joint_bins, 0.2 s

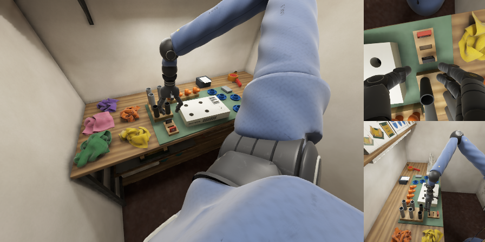R joints -30 125 17 124 -56 16 90, 593 -454 128, 2 5 -100, 59 81 6, 62, tips 0 -43 177, 15 42 178, -15 42 178. Torso joints 609. Base. Head -46 44. Camera 112 -66 629, 50 -51 -70, -72 -69 0

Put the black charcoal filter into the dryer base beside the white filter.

116 131 131 129 135 121 132 105 128 128 128 128 128 128 128 128 128 128 128 128 128 128 128
